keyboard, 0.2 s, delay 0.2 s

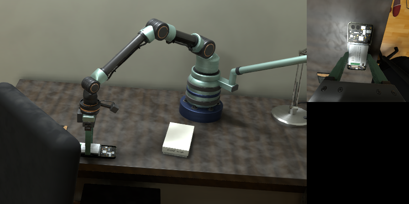R -144 967 1492, 0 100 0, -1 0 -100, 58. Camera 990, 4 46 89, 100 -8 0

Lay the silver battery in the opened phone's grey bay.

> z15
